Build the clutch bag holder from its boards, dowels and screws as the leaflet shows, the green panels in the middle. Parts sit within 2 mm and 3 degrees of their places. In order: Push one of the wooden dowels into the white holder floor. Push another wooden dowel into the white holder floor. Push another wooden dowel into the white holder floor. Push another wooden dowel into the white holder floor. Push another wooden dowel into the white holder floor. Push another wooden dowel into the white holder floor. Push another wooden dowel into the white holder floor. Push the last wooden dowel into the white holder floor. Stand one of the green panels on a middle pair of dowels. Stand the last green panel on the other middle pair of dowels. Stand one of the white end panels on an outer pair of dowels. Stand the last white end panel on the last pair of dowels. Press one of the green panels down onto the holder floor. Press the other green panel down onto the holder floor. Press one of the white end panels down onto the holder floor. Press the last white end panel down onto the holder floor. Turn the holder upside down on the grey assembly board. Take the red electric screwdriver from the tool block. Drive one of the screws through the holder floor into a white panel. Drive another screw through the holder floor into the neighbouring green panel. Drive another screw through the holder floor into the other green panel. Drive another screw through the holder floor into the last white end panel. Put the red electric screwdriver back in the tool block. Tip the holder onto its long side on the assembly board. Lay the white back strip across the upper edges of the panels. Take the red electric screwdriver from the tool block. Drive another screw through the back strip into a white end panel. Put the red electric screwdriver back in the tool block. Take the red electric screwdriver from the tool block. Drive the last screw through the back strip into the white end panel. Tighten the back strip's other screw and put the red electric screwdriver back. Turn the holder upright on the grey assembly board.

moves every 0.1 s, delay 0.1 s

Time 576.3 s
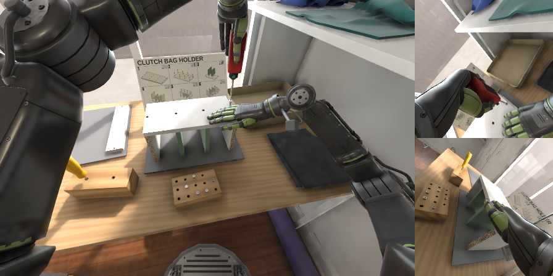C548 R528598346477597508406476522030t555604574i527643597m504655600r482644598l460623585e605590288 L524541370503600500476501403035t521477624i520426626m504428625r488435621l473432609e457518307 E500547

Rm501478519
Rr500491509 Lt495467488r501501500
Rm501477520
hold
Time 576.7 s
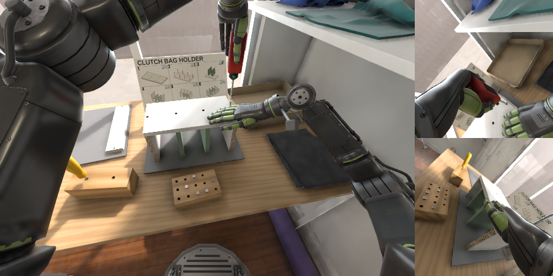C548 R528598346477597508406476522030t555604574i527643597m504654601r482644598l460623585e605590288 L524541370503600500476501403035t521477624i520426626m504428625r488435622l473432609e457518307 E500547

Ri500488511r500492509
Rr500492508 Lt494468488
Ri500489511m501476520r500492508
Rr500490510
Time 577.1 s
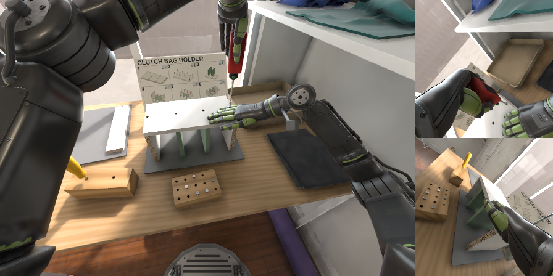C548 R528598346477597508406476522030t555604574i527643597m504654601r482644599l460623585e605590288 L524541370503600500476500403035t521477624i520426626m504428625r488435622l473432609e457518307 E500547

Rr500492508 Lt495465487i500521495m501511497r500502499
L498502502t497456480i500527492m501514495r500503499
Rr500493507 L498504502t497455479r501504499
Rm502475521 L498505502i500528492m501515495
